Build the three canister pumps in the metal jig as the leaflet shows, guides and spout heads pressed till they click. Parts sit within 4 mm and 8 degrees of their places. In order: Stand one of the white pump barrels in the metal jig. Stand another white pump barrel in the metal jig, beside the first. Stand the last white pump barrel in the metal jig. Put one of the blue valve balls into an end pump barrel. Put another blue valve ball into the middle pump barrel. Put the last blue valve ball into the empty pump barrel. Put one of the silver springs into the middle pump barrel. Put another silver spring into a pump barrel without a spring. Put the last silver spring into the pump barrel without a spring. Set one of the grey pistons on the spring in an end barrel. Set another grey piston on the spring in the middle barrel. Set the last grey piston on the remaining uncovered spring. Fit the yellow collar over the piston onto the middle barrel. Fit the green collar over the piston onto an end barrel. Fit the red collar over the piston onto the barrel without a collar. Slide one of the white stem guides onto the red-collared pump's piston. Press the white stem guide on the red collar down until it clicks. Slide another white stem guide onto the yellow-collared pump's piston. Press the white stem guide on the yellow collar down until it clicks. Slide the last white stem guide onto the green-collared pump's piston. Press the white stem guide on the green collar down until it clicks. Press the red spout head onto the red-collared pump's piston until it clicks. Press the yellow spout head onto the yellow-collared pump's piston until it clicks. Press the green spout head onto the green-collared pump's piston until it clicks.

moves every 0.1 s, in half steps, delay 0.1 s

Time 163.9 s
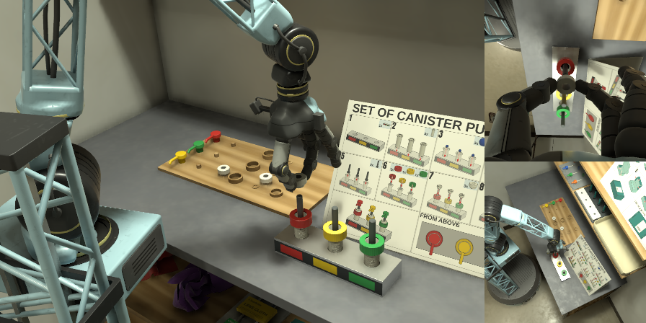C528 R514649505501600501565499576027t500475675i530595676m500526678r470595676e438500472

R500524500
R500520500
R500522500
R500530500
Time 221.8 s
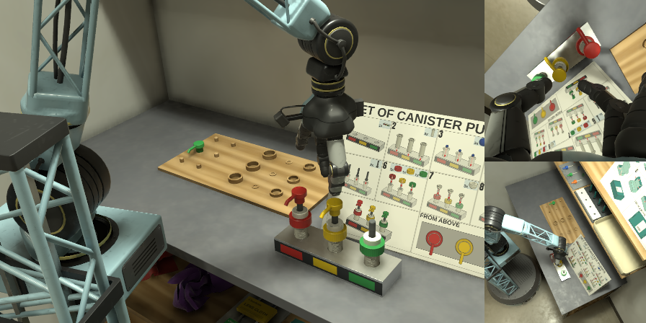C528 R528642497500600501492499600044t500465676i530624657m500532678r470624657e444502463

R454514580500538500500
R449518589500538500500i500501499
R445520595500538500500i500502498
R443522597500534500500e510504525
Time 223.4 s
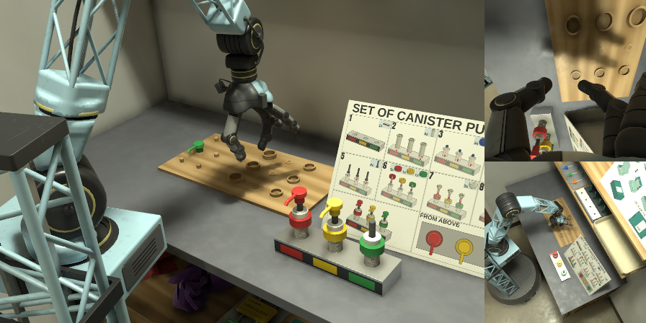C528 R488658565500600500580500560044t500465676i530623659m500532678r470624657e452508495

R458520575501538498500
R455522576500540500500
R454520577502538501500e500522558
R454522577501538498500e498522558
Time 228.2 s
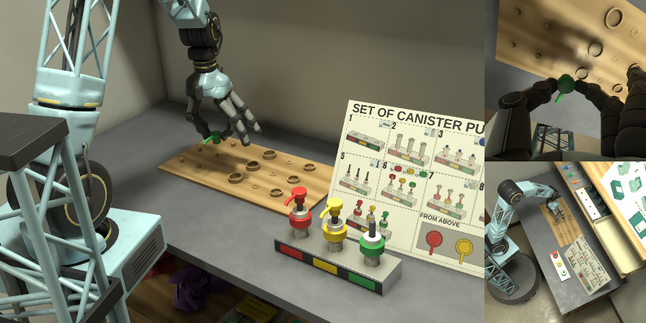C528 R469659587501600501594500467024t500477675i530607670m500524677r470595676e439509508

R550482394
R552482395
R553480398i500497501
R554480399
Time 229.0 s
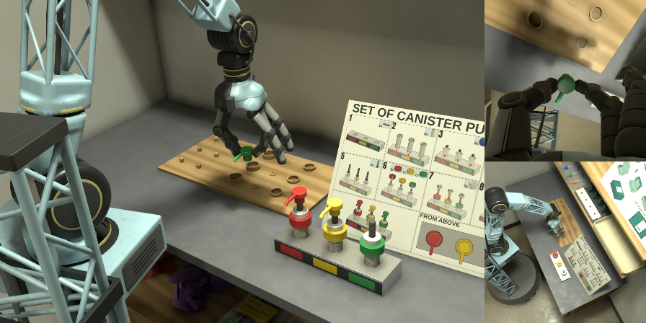C528 R490651546501600501594499467024t500477675i530597675m500524677r470595676e434501485

R565482401
R565480404
R569480406
R570482407
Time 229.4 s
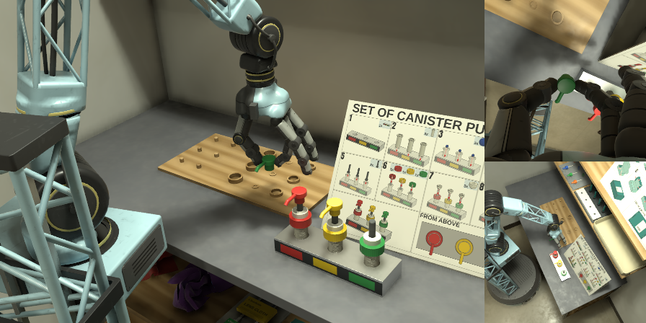C528 R503648526501600501594499467024t500477675i530596676m500524677r470595676e433500478

R572484409
R574484410
R574482412
R575484411e533506483
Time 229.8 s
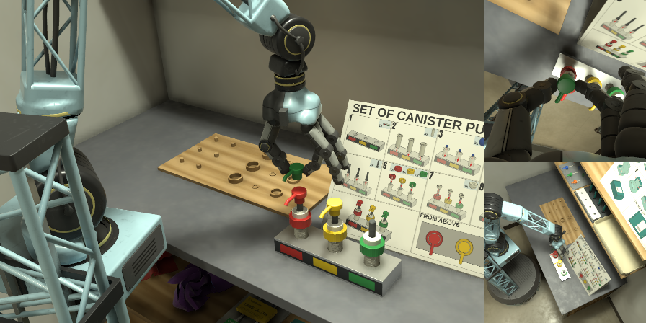C528 R517644508501600501595499467024t500477675i530596676m500524677r470595676e437500475

R577488412498502499500
R575494411
R572502416
R569512421
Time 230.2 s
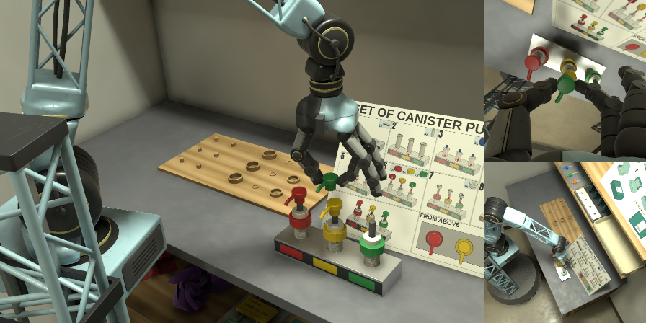C528 R533642490501600500594499467024t500477675i530596676m500524677r470595676e445502472

R552522439
R531528463
R512522486
hold
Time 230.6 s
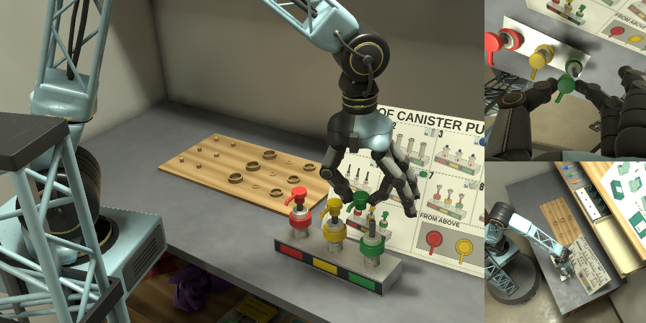C528 R542646479501600500594500467024t500477675i530596676m500524677r470595676e453505472

hold
hold
hold
R507502497
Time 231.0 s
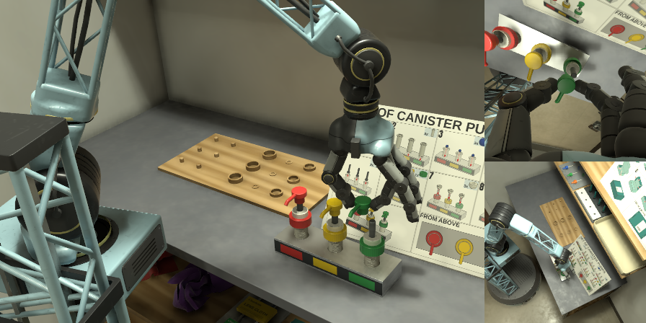C528 R542647479501600500594499466024t500477675i530596676m500524677r470595676e453505472

R515506495
R522510493498502499500
R522514493498504499500
R512516496
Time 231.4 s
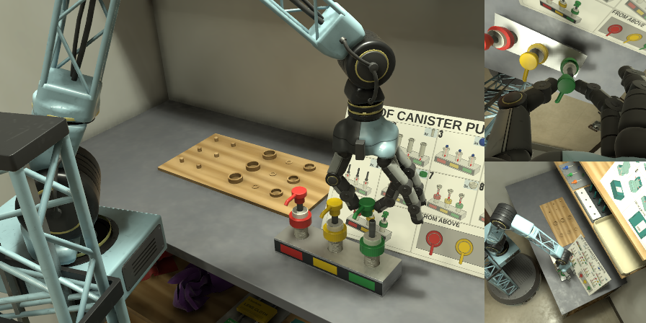C528 R545649478501600499594498466024t500477675i530596676m500524677r470595676e457506472

R506518499
R500518500
R500518500
R498516499
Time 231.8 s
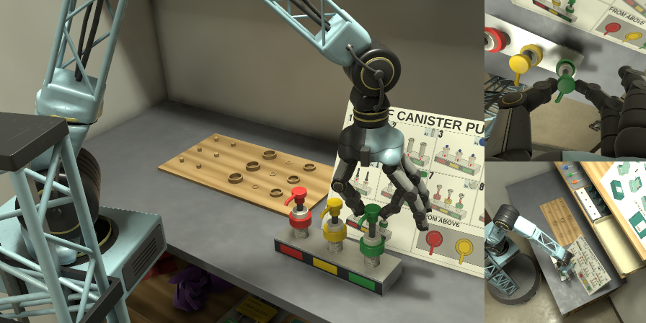C528 R546652478502600499594498465024t500477675i530596676m500524677r470595676e459507473

R498518499
R500520500
R500518500
hold
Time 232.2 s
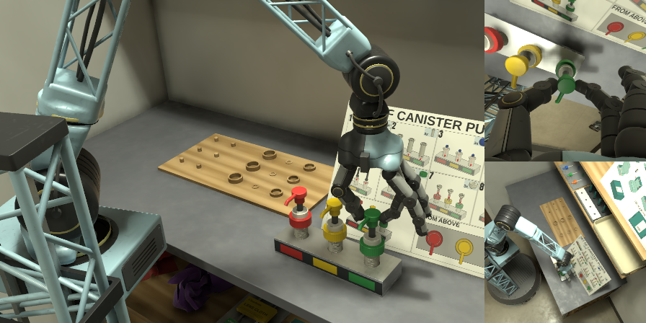C528 R546654478502600499594498465024t500477675i530596676m500524677r470595676e461508473

hold
hold
hold
R500502500t500511496m500481493
R500498500t500501500m500499500
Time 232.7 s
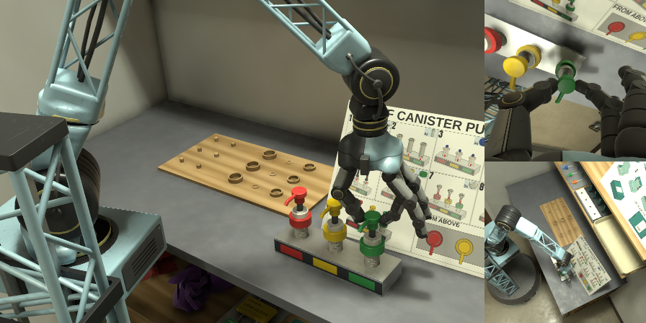C528 R546655478502600499594498465024t500477675i530596676m500525677r470595676e461508473

Rt500499500m500501500
R499498502
Rt500499500
R500498500m500500499
R500490500t500495500i500502499m500504500r500502499
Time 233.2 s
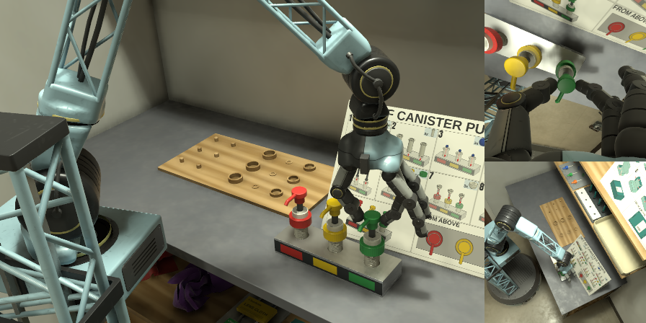C528 R546655478502600499594498465029t500475675i530596676m500527677r470595676e461508473

R500476500t500491500i500515492m500506500r500514492
R500452500i500520489r500520489
R500432500t500495500i500519488m500502500r500518490
R500422500i500514490r500513491
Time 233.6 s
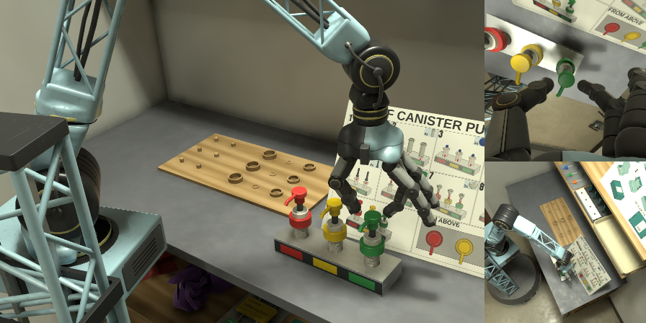C528 R546646478502600499594498465042t500467675i530614666m500532678r470613666e455506472

R500426500i500510492r500511492
R502442501i500507494r500508493
R500464500r500506495
R500482500
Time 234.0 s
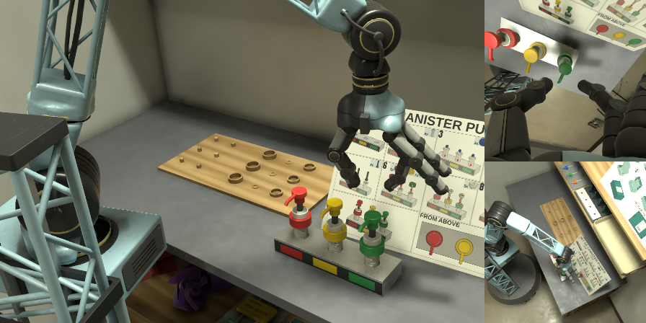C528 R546634478502600499594498465042t500466675i530623659m500532677r470623658e449503471

Ri500503497
hold
hold
hold
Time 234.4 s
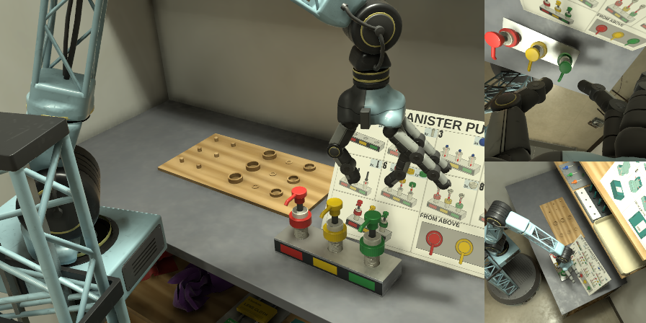C528 R546633478502600499594498465042t500466675i530622659m500532677r470625657e448503471

hold
hold
hold
hold
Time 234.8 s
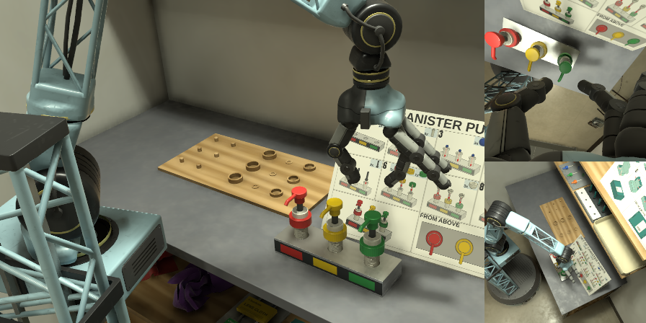C528 R546633478502600499594498465042t500466675i530622659m500532677r470625657e448503471

hold
hold
hold
hold
